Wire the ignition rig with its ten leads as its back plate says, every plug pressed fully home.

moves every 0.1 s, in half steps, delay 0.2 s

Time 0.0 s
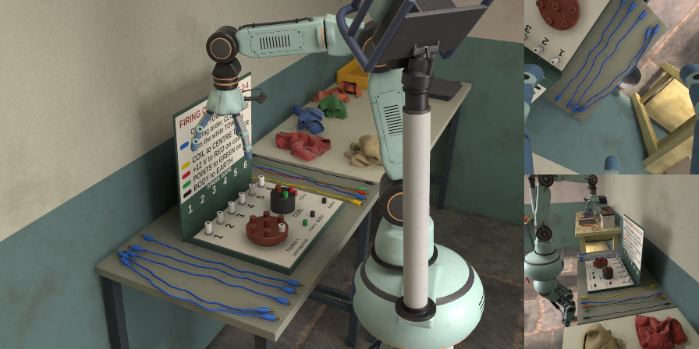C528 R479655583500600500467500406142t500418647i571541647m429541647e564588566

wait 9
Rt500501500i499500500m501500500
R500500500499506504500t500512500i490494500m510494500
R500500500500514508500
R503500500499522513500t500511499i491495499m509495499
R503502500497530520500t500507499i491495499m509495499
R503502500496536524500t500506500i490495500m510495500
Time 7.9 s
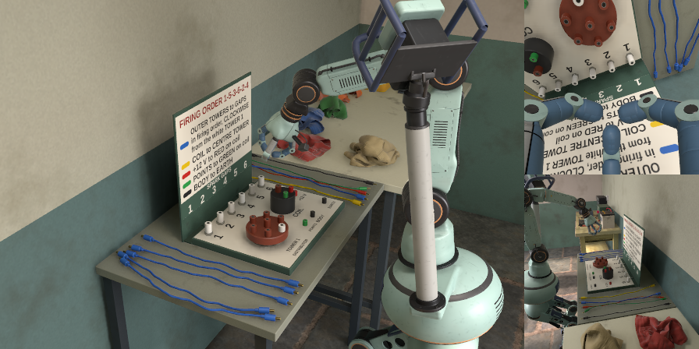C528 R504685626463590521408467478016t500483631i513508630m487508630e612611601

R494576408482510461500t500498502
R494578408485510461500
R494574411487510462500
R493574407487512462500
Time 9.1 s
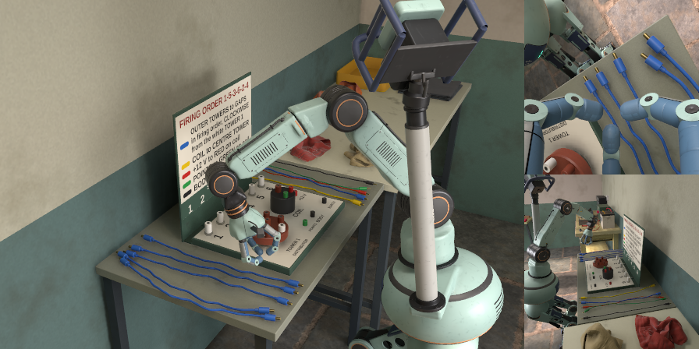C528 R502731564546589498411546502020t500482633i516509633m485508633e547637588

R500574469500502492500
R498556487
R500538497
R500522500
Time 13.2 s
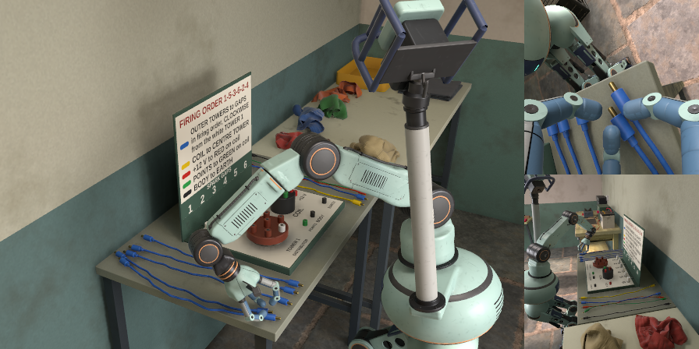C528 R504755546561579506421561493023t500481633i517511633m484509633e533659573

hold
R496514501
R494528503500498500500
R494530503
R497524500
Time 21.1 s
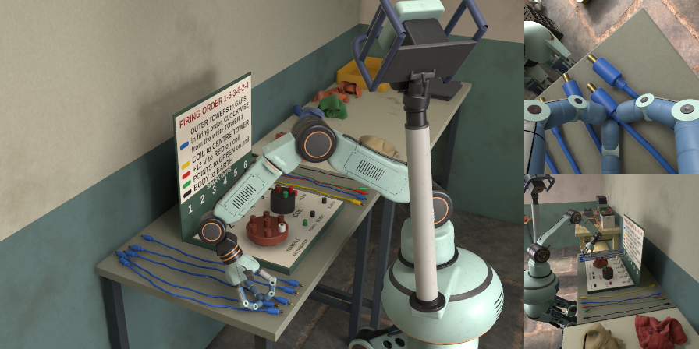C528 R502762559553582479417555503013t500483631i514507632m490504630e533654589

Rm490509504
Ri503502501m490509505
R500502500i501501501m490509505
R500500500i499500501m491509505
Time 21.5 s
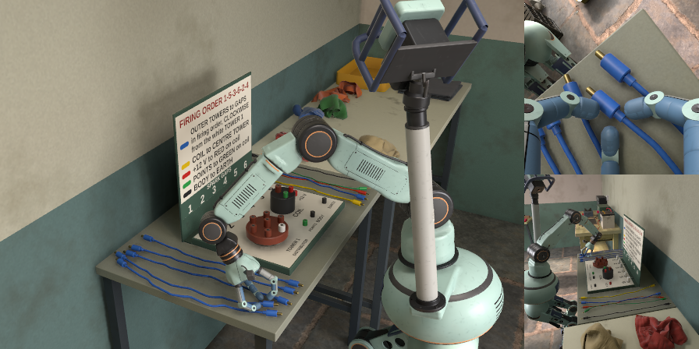C528 R502761559553582479416555503025t500478633i520511632m485507630e533654588

R500496503i498499500m492509505
R500488503
R500482500
R501478499m501500500
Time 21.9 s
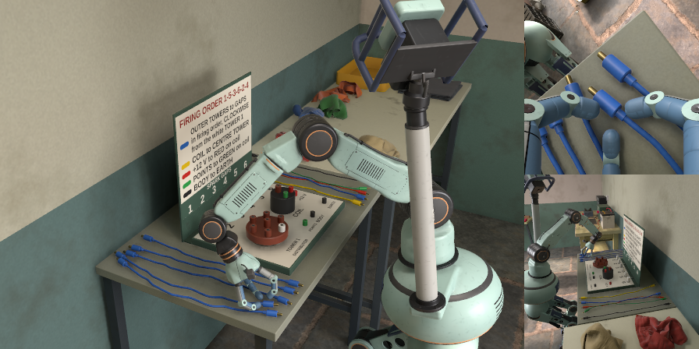C528 R502760559553582479416555503031t500478633i519511633m478513634e533653588

R500482500m505495498
R500490500m506494498
Rm504496498
hold
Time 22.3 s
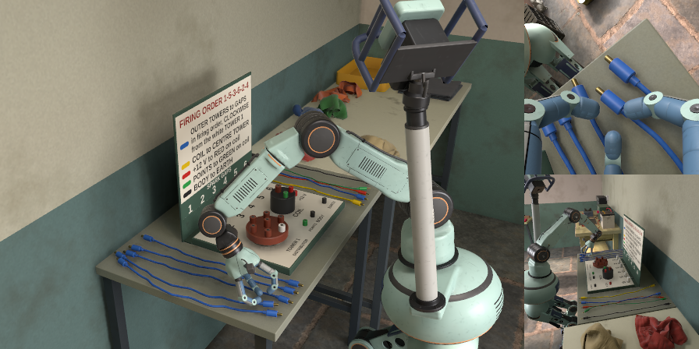C528 R502756559553582479417555503032t500478633i519511633m477515635e535651589

Ri499499500m502499499
R500500494503496500500t500502498i496497497m505497497
R501500487506488497500t500510493i486492490m515491490
R505502480510478496500t500505497i493496496m507496496
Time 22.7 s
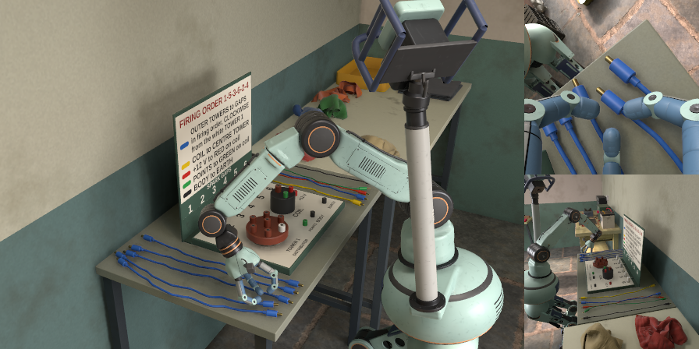C528 R502756559553582479417555503027t500479633i518511633m481511633e535651589

R507502473513472496500t500511494i487492491m513492491
R508502469513470496500t500496504i506504506m493504506
R508502469514468494500
R508502474513472496500i509506507
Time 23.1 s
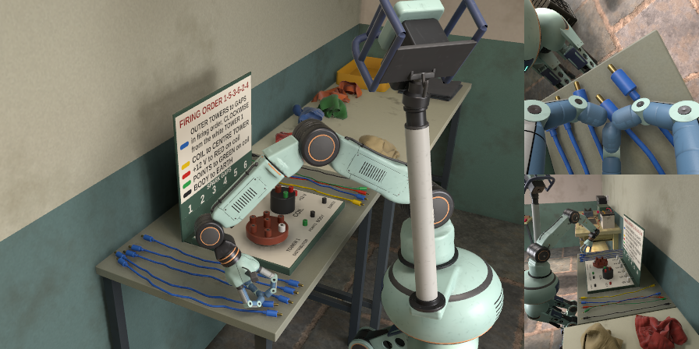C528 R503756555558581495419558493003t500488627i507503625m493504626e534654583

R507502479510478496500
R503500486506486497500
hold
R500500500
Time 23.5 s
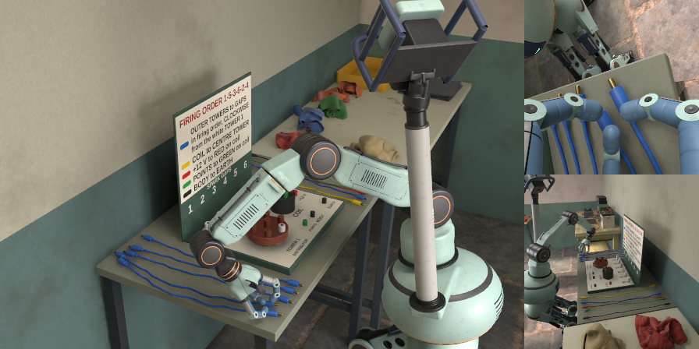C528 R505756550560579513423562483021t500481632i515509632m484509633e533659573

hold
hold
R500508500
R500520500
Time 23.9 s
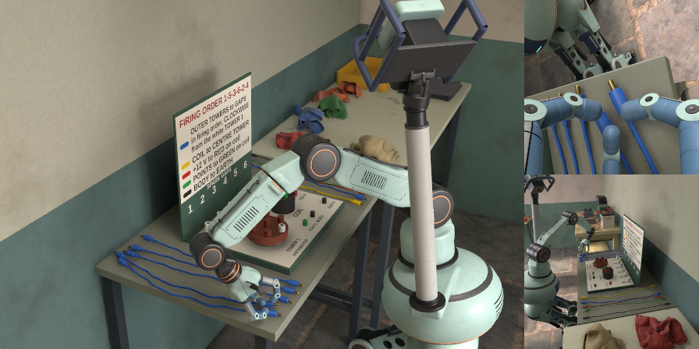C528 R505756550560579514423562483021t500481632i516509632m484509633e533659572

R499524499
R499520499
R499512496
R498506493
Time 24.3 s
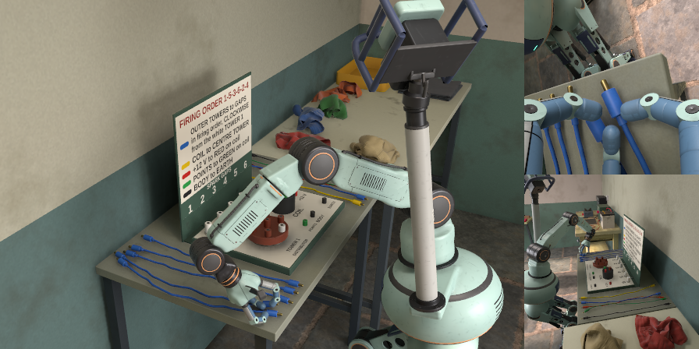C528 R504760550560579514423562483021t500481632i516509632m484509633e532661572

R500506494
R501510501m501502500
R501510504
hold
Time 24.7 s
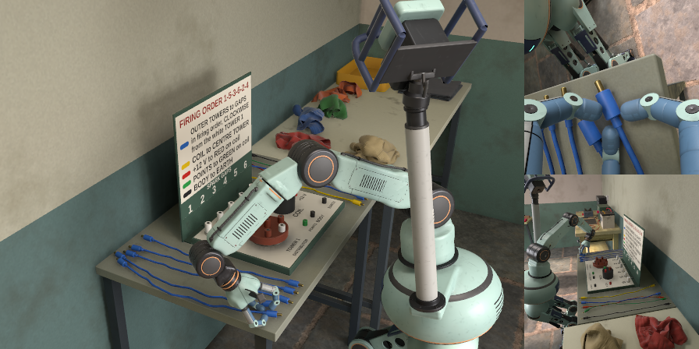C528 R504762549560579514423562483021t500481632i516509632m484509632e531663571

Rm499503501
Rm499503502
Rt500501501i498502501m500503502
Rt500505500i495499500m503499501
hold
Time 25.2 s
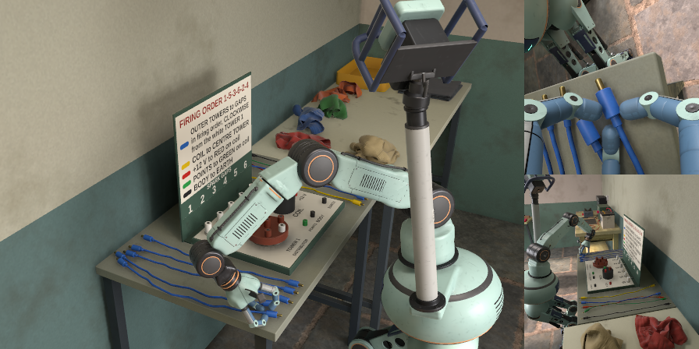C528 R504762549559579513423561482020t500481632i517508632m485508631e531663571

Rt500500499i495499500m504498501
R501506501i499500500m500501500
Rt500504498i494498497m505498497
Rt500505498i493498496m505498496
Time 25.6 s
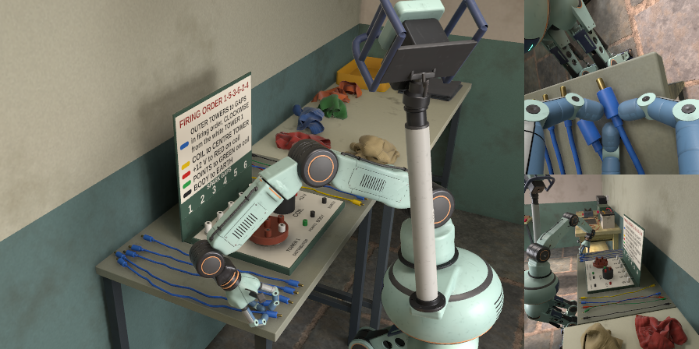C528 R504762549560579513423561482017t500482633i515507633m487507633e531663571

Rt500506498i493498496m506498497
R503506500t500506497i492497495m506498496
R503508500t500506497i491496495m507498496
Rt500507497i490496494m507497496
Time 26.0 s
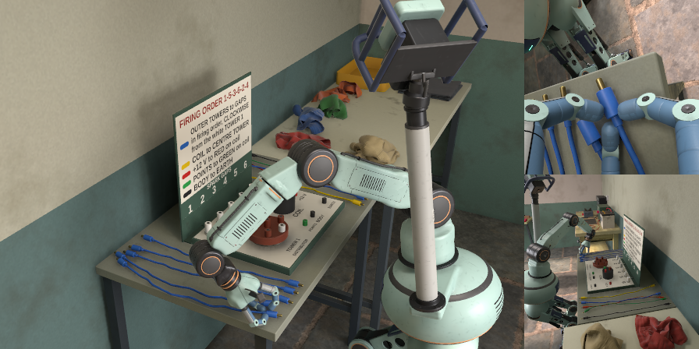C528 R504762549560579513423561482015t500483632i515507633m488506632e531663571

R501510501i490495493m508497495
hold
Rt500508495i488495492m508497494
hold
Rt500510495i487494491m510496493
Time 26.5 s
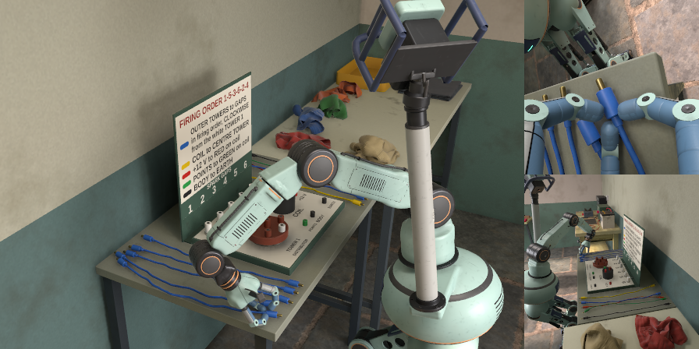C528 R504762549560579513423561482014t500483632i515507633m489504631e531663572

R503496500
R503478500i486494490m511496492
R507452501
R513428504501500501500t500503499i487494490m512498492
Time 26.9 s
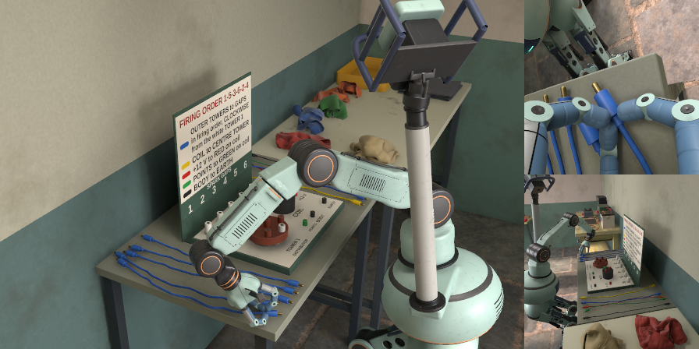C528 R504761549560579513423562483007t500491627i512506632m490502630e531663572

R528414505503506508500t500504499i486494491m514497492
R548404508505516518500t500504499
R555396520509524528500t500505498i485493489m515497491
R549392539512532537500t500506497i483493488m516496489
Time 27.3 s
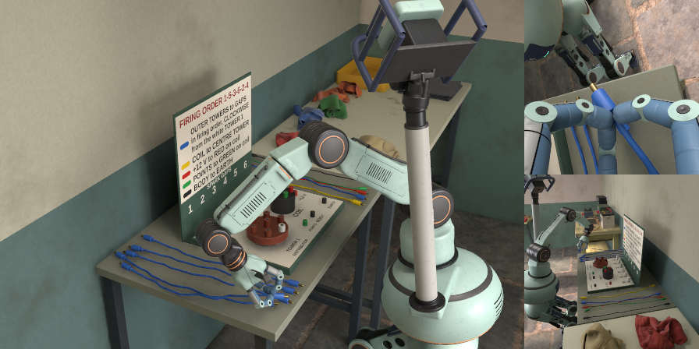C528 R509745550557581512420558486004t500493628i511504631m490501630e537651574

R528396560515538539500
R501406579518540539500t500506497i483492487m517496489
R479420594519540538500t500506497m517496489
R469430601522538538500i483492486
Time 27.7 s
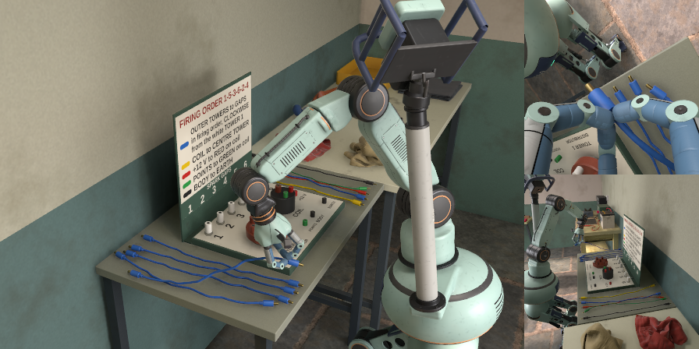C528 R516723560535593509407534512003t500494628i510504633m489500631e561626586

R465444605525538538500m518495488
R461454610527538538500
R461466615529538539500
R464478615532538539500t500507496i482492485
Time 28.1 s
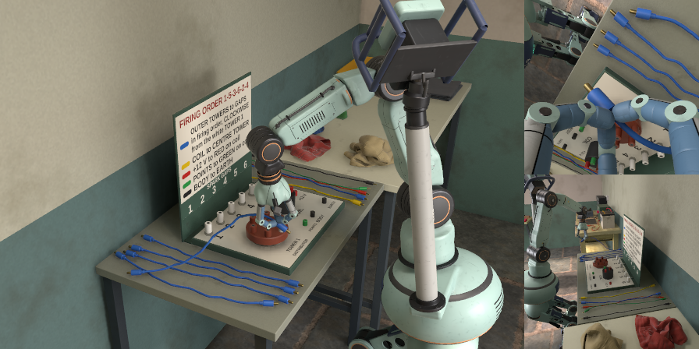C528 R509709582511598518410502543002t500494629i510504634m490500631e577617597

R468488614533536541500
R472498615535534542500
R476510611537532542500
R478524606540532542500
